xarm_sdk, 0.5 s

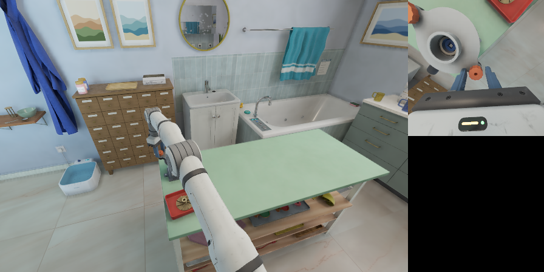R 783 208 998, -1 -1 -100, -81 58 0, 41. Camera 11 131 1598, 81 -18 -55, -21 -98 0
arm.set_servo_cartesian([782.6, 207.6, 998.3, 180.0, -0.5, -125.7])
arm.set_gripper_position(320)

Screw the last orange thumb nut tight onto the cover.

arm.set_servo_cartesian([782.8, 207.1, 998.6, 179.7, -0.2, -62.5])
